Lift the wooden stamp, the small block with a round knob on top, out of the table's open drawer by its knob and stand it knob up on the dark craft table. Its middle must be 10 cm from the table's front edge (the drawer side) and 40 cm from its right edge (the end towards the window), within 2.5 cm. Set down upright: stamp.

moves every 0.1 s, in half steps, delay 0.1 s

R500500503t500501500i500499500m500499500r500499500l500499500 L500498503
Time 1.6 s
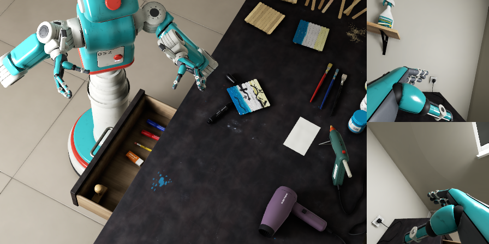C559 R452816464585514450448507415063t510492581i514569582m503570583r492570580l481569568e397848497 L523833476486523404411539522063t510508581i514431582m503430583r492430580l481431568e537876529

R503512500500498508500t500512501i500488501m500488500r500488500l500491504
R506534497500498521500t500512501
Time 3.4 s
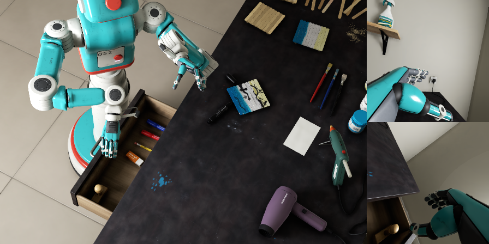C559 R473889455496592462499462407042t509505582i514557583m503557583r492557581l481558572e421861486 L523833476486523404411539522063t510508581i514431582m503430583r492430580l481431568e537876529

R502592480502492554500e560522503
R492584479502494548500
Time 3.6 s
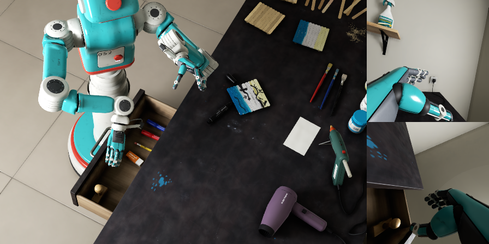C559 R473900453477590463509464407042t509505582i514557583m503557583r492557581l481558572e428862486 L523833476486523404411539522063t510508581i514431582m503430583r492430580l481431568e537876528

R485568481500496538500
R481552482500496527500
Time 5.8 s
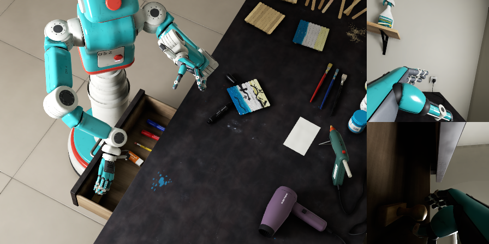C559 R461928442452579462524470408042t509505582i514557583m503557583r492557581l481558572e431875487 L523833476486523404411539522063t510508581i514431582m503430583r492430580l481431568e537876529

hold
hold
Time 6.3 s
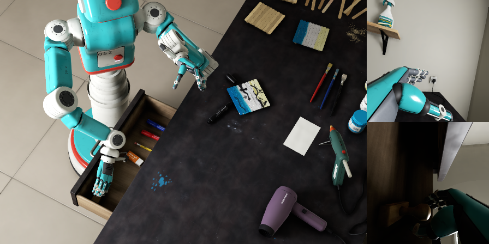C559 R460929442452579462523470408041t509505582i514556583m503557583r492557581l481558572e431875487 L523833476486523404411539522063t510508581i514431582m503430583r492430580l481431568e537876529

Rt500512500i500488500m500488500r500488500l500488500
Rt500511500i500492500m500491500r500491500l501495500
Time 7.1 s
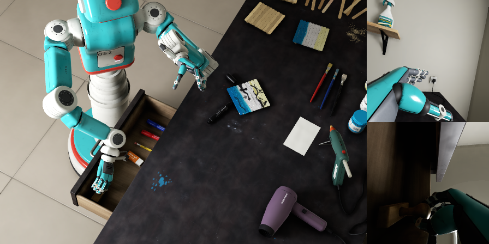C559 R461926442452579462524470408020t510515582i514545584m502545583r492538580l481540572e431874487 L523833476486523404411539522063t510508581i514431582m503430583r492430580l481431568e537876529

R511440502
R514430505
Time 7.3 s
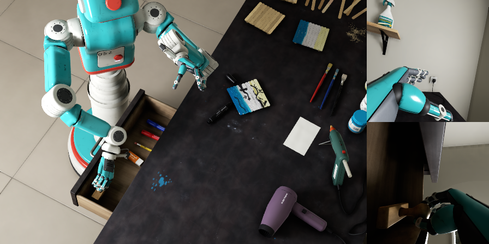C559 R462921441452579462524470408020t510515583i515545584m502544584r492536580l481537572e430871487 L523833476486523404411539522063t510508581i514431582m503430583r492430580l481431568e537876529

R520424508
R526422510
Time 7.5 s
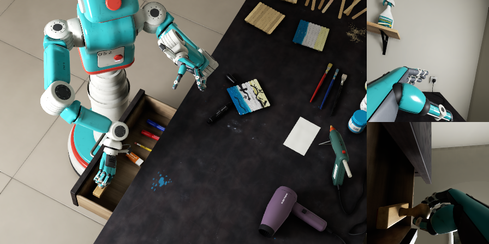C559 R463915442452579462524470408020t510514583i515545584m502544584r492536580l481537572e430867486 L523833476486523404411539522063t510508581i514431582m503430583r492430580l481431568e537876529

R529426513
R530434514
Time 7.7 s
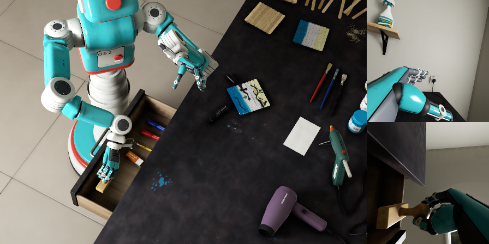C559 R467905443452579462523470408020t510514583i515545584m502544584r492536580l481537572e431863486 L523833476486523404411539522063t510508581i514431582m503430583r492430580l481431568e537876529

R529446516
R526456513
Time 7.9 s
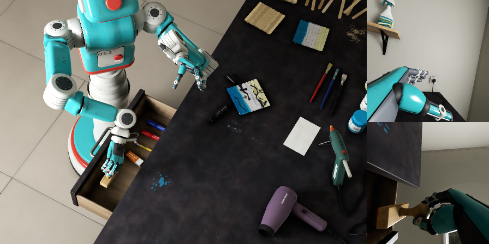C559 R469900444452579462524470408020t510514583i515545584m502544584r492536580l481537572e432859487 L523833476486523404411539522063t510508581i514431582m503430583r492430580l481431568e537876529

R517470511
R507486507
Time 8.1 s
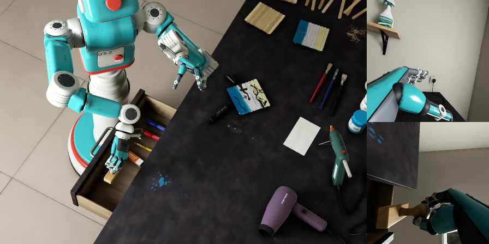C559 R473895445452579462524470408020t510514583i515545584m502544584r492536580l481537572e435857487 L523833476486523404411539522063t510508581i514431582m503430583r492430580l481431568e537876529

hold
hold
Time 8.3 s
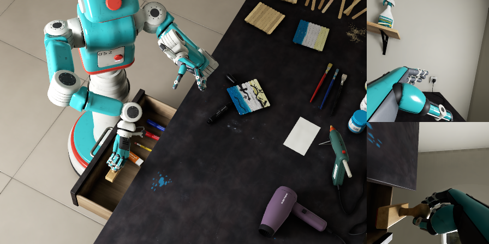C559 R474894445452579462524470408020t510514583i515545584m502544584r492536580l481537572e435856488 L523833476486523404411539522063t510508581i514431582m503430583r492430580l481431568e537876529

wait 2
R513494509500486500500
R530490517501470499500
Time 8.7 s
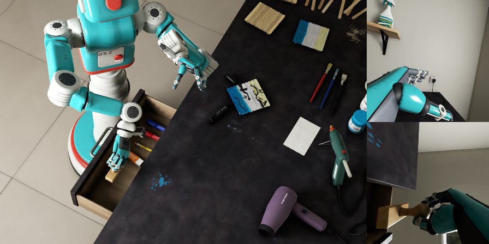C559 R474894445452579462524470408020t510514583i515545584m502544584r492536580l481537572e435856488 L523833476486523404411539522063t510508581i514431582m503430583r492430580l481431568e537876529

R538490521501462499500
R538492521501462499500
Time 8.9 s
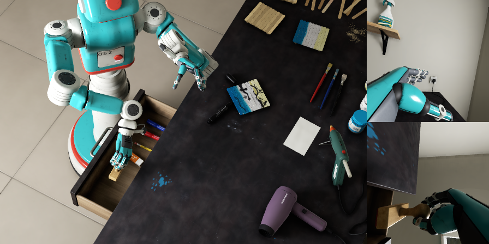C559 R476893446455579459530470409020t510514583i515545584m502544584r492536580l481537572e435855488 L523833476486523404411539522063t510508581i514431582m503430583r492430580l481431568e537876529

R538492521501462499500
R538492521503462497500
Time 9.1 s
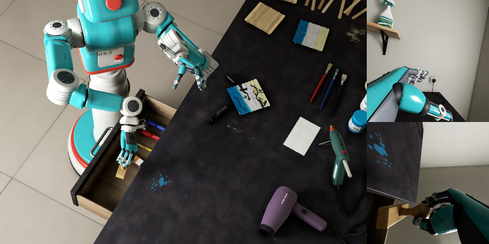C559 R480893448461580454542470414020t510514583i515545584m502544584r492536580l481537572e435854488 L523833476486523404411539522063t510508581i514431582m503430583r492430580l481431568e537876529

R538494521501460496500
R538494521500460497500
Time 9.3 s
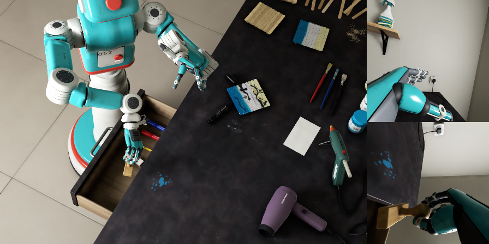C559 R486892450471581449556471422020t510514583i515545584m502544584r492536580l481537572e434853488 L523833476486523404411539522063t510508581i514431582m503430583r492430580l481431568e537876529

R538494521501462499500
R539494519501462499500
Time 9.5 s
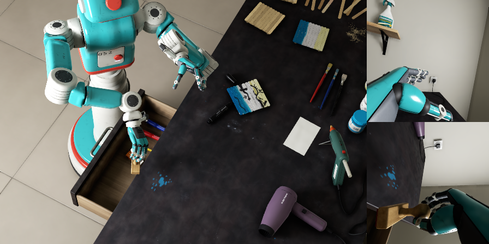C559 R489892452477581446564470429020t510514583i515545584m502544584r492536580l481537572e434853488 L523833476486523404411539522063t510508581i514431582m503430583r492430580l481431568e537876529

R538496518501462499500
R536496520503462497500
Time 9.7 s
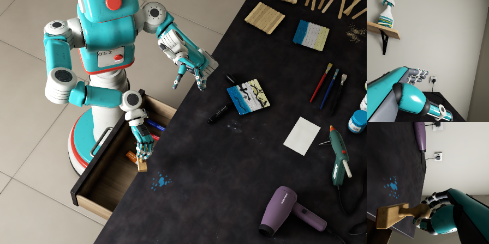C559 R495891454487581443575470441020t510514583i515545584m502544584r492536580l481537572e434853488 L523833476486523404411539522063t510508581i514431582m503430583r492430580l481431568e537876529

R538496521503462497500
R538496521501462499500
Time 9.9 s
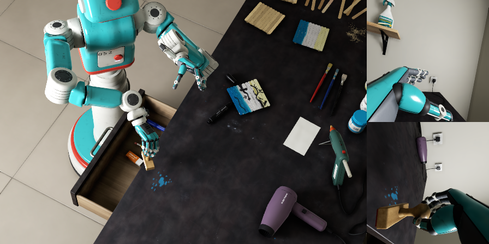C559 R498891455494581442581470449020t510514583i515545584m502544584r492536580l481537572e434853488 L523833476486523404411539522063t510508581i514431582m503430583r492430580l481431568e537876529

R538498518501462499500
R538500518501460499500
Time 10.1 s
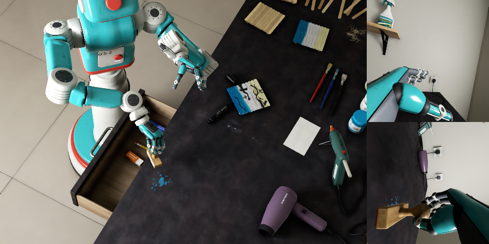C559 R504890458504582443588470464020t510514583i515545584m502544584r492536580l481537572e434853488 L523833476486523404411539522063t510508581i514431582m503430583r492430580l481431568e537876529

R538500518503462497500
R539500519501464496500
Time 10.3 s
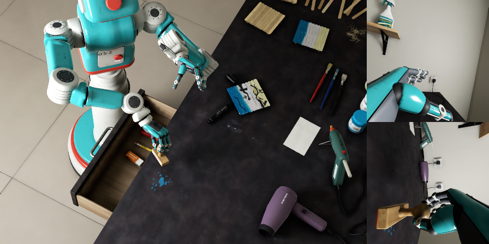C559 R509890459513582445592470477020t510514583i515545584m502544584r492536580l481537572e435854488 L523833476486523404411539522063t510508581i514431582m503430583r492430580l481431568e537876529

R542504522500468497500
R545510522501476499500
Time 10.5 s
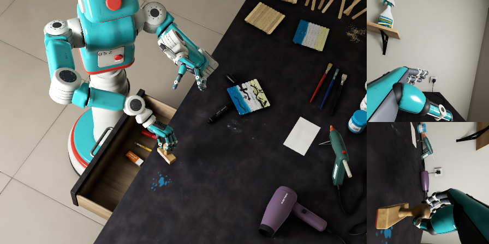C559 R513891461521583448594469489020t510514583i515545584m502544584r492536580l481537572e437854488 L523833476486523404411539522063t510508581i514431582m503430583r492430580l481431568e537876529

R545516522500488500500
R541522521500496500500
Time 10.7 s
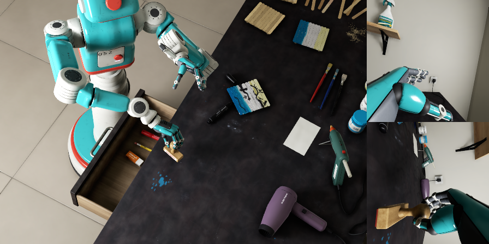C559 R518892463526583450595469498020t510514583i515545584m502544584r492536580l481537572e441854489 L523833476486523404411539522063t510508581i514431582m503430583r492430580l481431568e537876529

R529528516
R516530512
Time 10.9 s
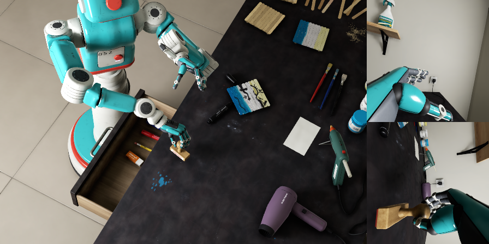C559 R523894465527583450595469499020t510514583i515545584m502544584r492536580l481537572e446856491 L523833476486523404411539522063t510508581i514431582m503430583r492430580l481431568e537876529

R506526508
R500520506
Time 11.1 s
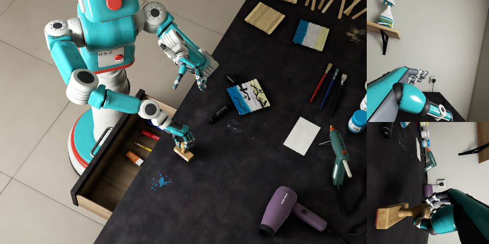C559 R526897466527583450595469499020t510514583i515545584m502544584r492536580l481537572e448859491 L523833476486523404411539522063t510508581i514431582m503430583r492430580l481431568e537876528

R497512503
hold
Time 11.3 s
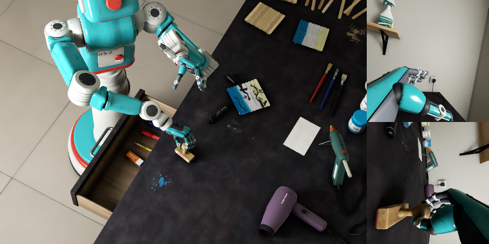C559 R526900466527583451595469499020t510514583i515545584m502544584r492536580l481537572e449861491 L523833476486523404411539522063t510508581i514431582m503430583r492430580l481431568e537876528

hold
hold
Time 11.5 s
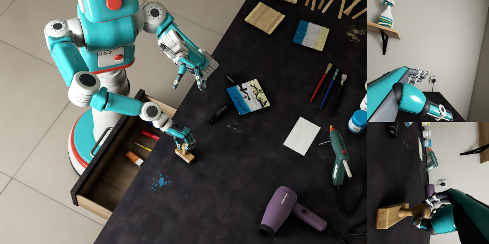C559 R526900466527583451595469499020t510514583i515545584m502544584r492536580l481537572e449862491 L523833476486523404411539522063t510508581i514431582m503430583r492430580l481431568e537876528

hold
R494500503
hold
R494500503
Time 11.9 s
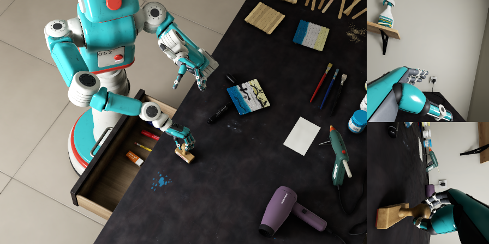C559 R526900466527583451595469499020t510514583i515545584m502544584r492536580l481537572e449862491 L523833476486523404411539522063t510508581i514431582m503430583r492430580l481431568e537876528

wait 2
Rt500505499i499497499m500498499
R494498503t500499500i500499500m500499500
Rt500498500i500502500m500502500r500502500l500502500
R496496504t500496500i500504500m500504500r500505500l500505500
